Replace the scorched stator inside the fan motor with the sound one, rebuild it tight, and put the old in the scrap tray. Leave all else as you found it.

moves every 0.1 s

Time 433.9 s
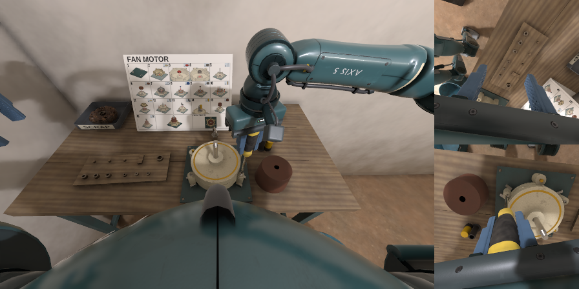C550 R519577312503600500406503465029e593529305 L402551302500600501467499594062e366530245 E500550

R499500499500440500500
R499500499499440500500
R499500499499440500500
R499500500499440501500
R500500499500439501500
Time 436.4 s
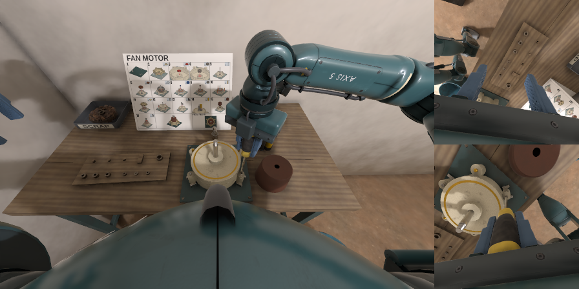C550 R518578311502600499575498434029e592534306 L402550302500600501467499594062e366529246 E500550

R500503501501561499500
R501503501501561499500
R501503502501561499500
R501503502500561499500
R501503501501561499500e502493499
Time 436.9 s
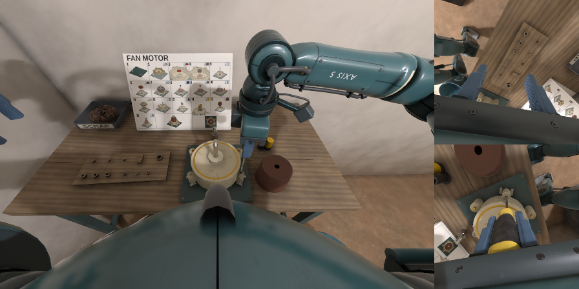C550 R518578312502600500477500403029e593533306 L402550302500600501467499594062e366529246 E500550

R501503501501561499500
R502503501501561499500
R502503502500562499500
R502503501500562499500
R502503501501561499500
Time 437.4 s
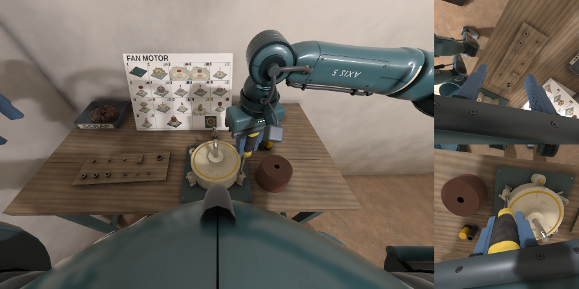C550 R519578312502600500403502475029e593530305 L402550302500600501467499594062e366529246 E500550

R502503500501561498500
R502503501500561498500
R502503500500561499500
R502503500501561499500
R502503500501557499500
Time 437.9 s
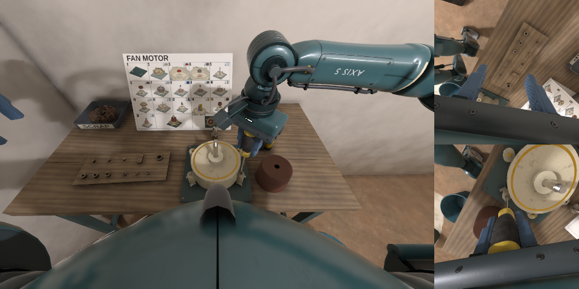C550 R519578312502600500425501566029e594528305 L402550302500600501467499594062e366529246 E500550

R501503500500538499500
R501503501
hold
R501503501500501499500
R501502500
R501499500
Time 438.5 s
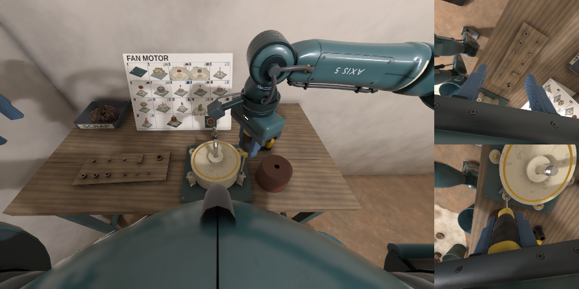C550 R519578312502600500450501587029e594527305 L402550302500600501467499594062e366529246 E500550

R501496500501496499500
R501495501500476499500
R500497501500454500500e499500501
R499499501500443500500
R499500500500441500500
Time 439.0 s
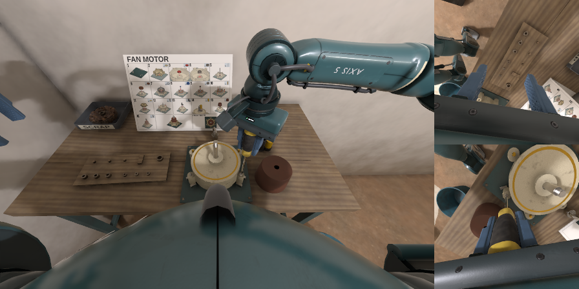C550 R519578312503600500418502557029e593528305 L402551302500600501467499594062e366529245 E500550

R499500500500440500500
R499500500499440501500
R499500500499440501500
R499500500500440501500e500502500
R499500499500440500500
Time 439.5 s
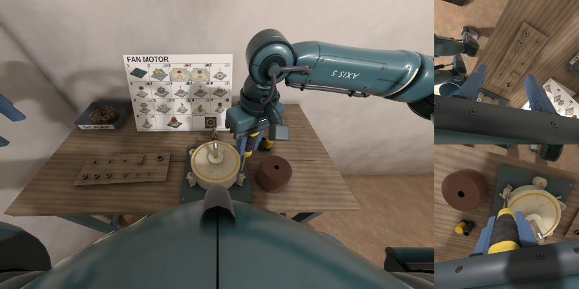C550 R519578312502600500411502455029e593531305 L402551302500600501467499594062e366530245 E500550

R500500499500440500500
R499500499499440500500
R500499499499440500500
R500499499500440500500
R500500499500440501500
